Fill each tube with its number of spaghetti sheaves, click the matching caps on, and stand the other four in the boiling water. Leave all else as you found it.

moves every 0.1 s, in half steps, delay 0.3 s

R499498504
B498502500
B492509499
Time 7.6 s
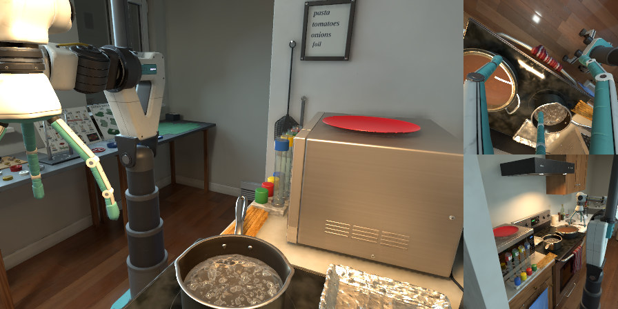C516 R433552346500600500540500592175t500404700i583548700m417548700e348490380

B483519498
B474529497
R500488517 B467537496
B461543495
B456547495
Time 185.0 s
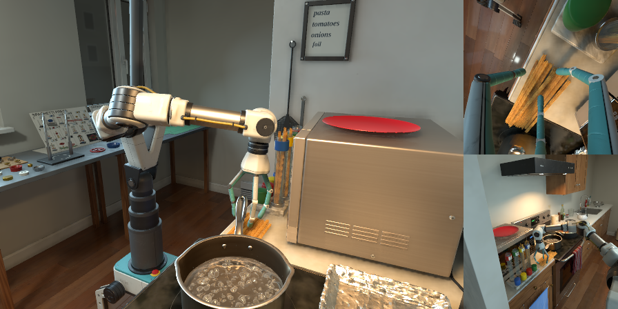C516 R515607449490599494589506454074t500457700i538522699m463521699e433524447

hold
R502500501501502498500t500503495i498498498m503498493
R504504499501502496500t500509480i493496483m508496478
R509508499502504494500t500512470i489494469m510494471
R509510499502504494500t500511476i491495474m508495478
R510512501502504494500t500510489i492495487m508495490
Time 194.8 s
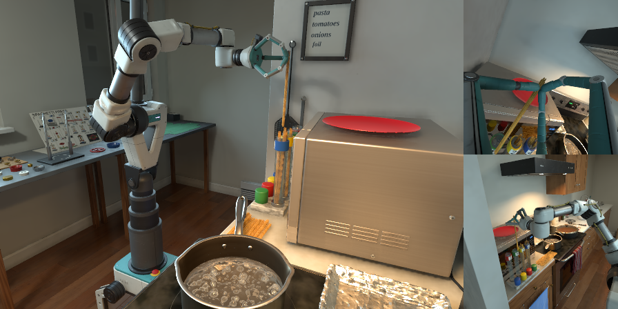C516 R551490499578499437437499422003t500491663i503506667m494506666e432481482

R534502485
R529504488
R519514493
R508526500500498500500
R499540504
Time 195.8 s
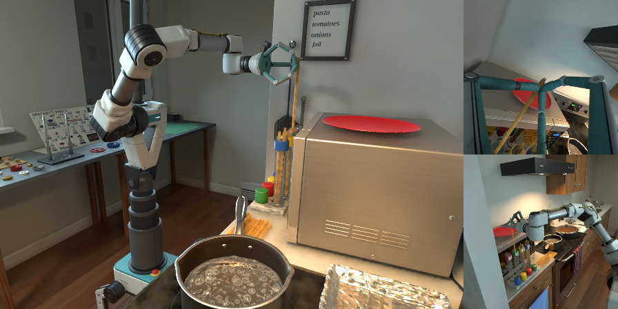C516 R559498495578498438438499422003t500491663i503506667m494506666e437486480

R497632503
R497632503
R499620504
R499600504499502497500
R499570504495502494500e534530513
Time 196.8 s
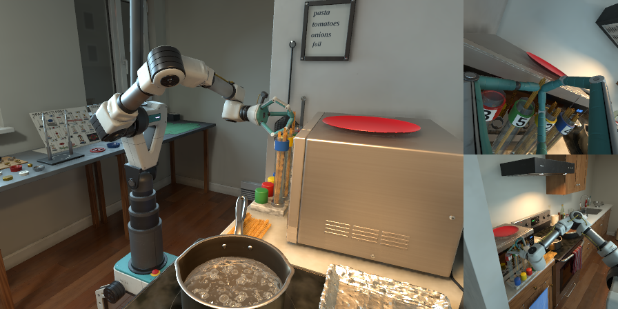C516 R559540495578494438438499422003t500491663i503506667m494506666e451499482

hold
hold
R498496506t500506501i492492495m508493496
R496494507t500492519i505499514m496500515
R487492515t500474532i523509527m482508525
R474488521t500470528i529514524m475512524e491476516
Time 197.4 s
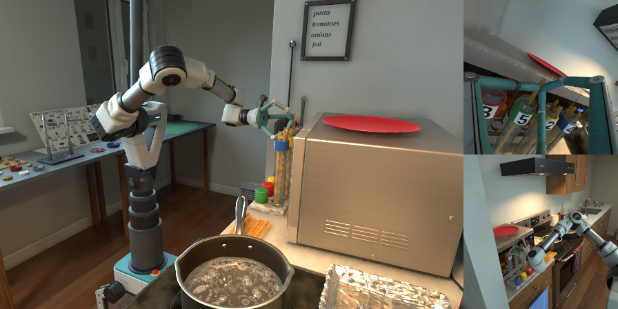C516 R558540495578493438437500422003t500491663i503506667m494506666e452498482

R456486532499496504500t500480514i526514516m477513516e478456524
R439484540497492510500t500491504m486508507e463446518
R420486542495486522500t500497501i505503502m493504503e438442491
R406492533494478534500
R396504524493472544500e393458427
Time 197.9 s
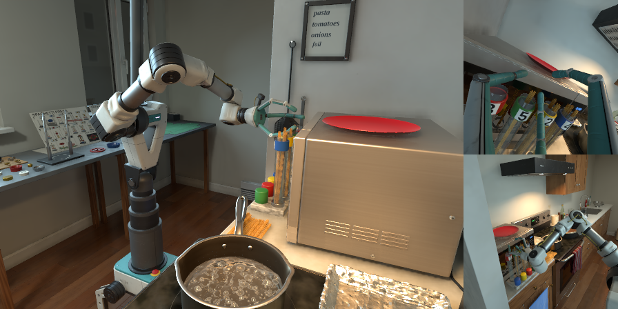C516 R554539498578493438438499421068t500459699i536520699m467519698e449493486

R392514519490466551500e380474408
R395530515492464554500
R402542513491462556500
R409554509491462556500
R417562503489462555500
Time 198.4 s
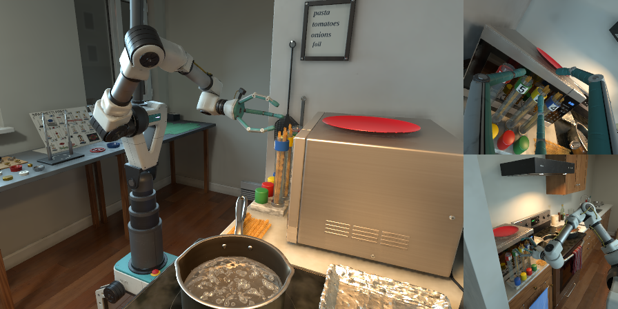C516 R535541505587512453456480413074t500457699i538522699m462522699e428484473

R427568494489462555500
R436574482491462556500e404546424
R449578469491462556500e414554427
R459580458491462556500e430566430
R471578445491462556500e449584428
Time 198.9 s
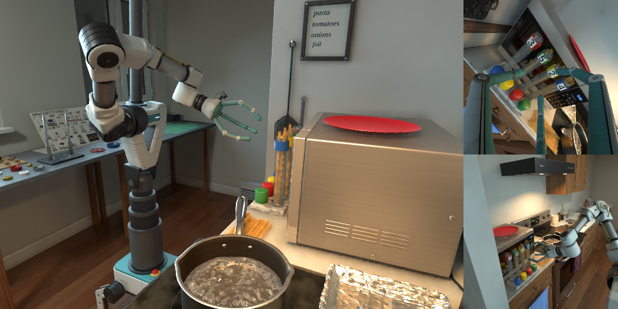C516 R518555506586544474491463408074t500457699i538522699m462522699e407489457

R483574434491462556500
R492570424491462556500
R498566418489460555500
R507560412489460555500
R512558407489462555500
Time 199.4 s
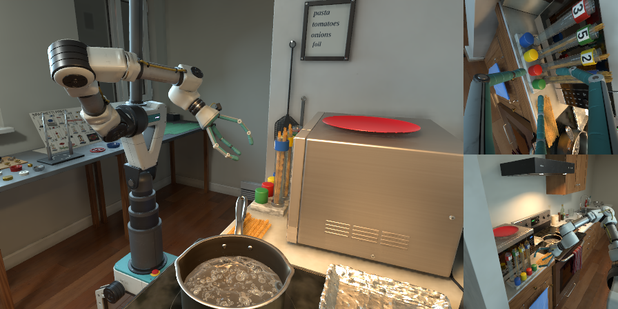C516 R509573496567573490530461413074t500457699i538522699m462522699e397503444

R517554405489462555500
R519552405489462555500e572522506
R523548407490462553500
R524546411490462551500
R523544421490466547500
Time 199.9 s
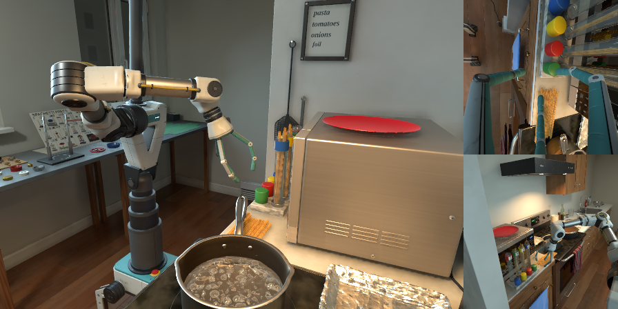C516 R509587478536593498564474428074t500457699i538522699m462522699e406511441

R521540433491470541500e591530524
R515534450492476533500e576540517
R511530464494482525500
R507524477494488519500
R505518485496490513500
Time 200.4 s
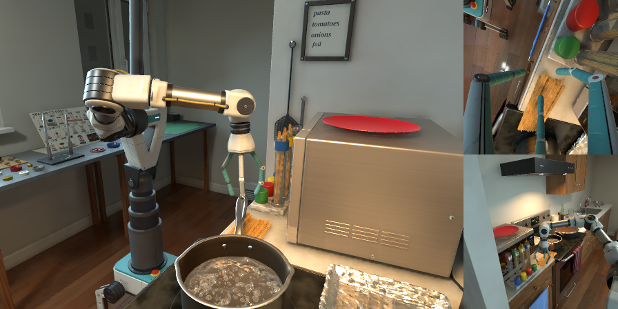C516 R512597460502600497585496447074t500457699i538522699m462522699e424516445

hold
R501504498
hold
hold
hold
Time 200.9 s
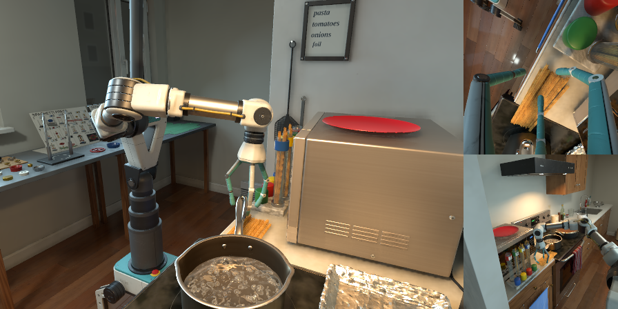C516 R513602456491599494589505455074t500457699i538522699m462522699e431519448

R494500506500512500500
R490504512499524502500
R487506515499534502500
R486506517500536500500
R486506517498536499500
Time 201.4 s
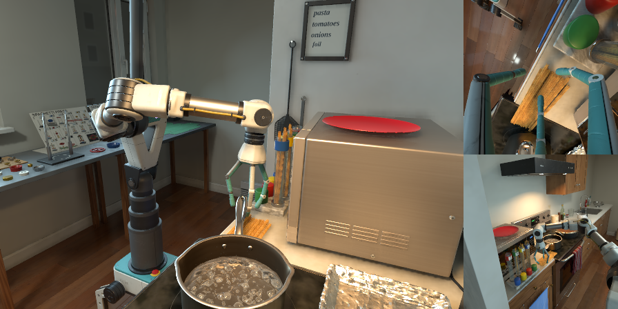C516 R512602456491599495587505451074t500457699i538522699m462522699e431520447

R486506517498536499500
R486506517500538500500
R488508517500538500500
R486508517500538500500
R487508515500534500500e497502497
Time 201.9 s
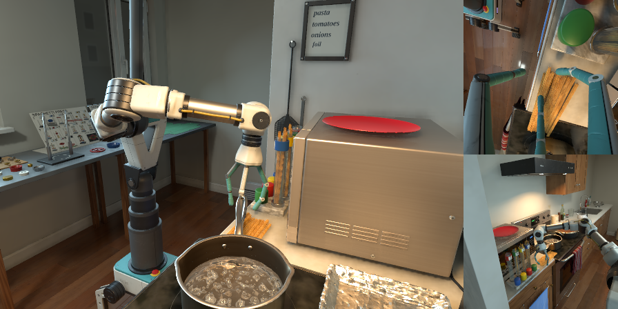C516 R510604459489599496571505430074t500457699i538522699m462522699e430520447

R492512512500524500500e499504497
R494514506500514500500e499504497
R494512500
R494506494
R492500487
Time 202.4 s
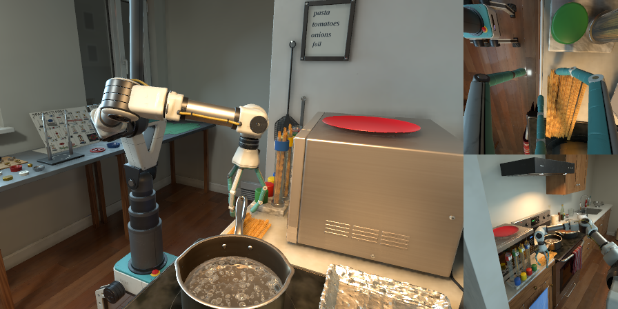C516 R508607461489599499555505417074t500457699i538522699m462522699e429520446

R493498481e495518490
R498498479e499526489
R503498476e499528489
R507496477
R507496477
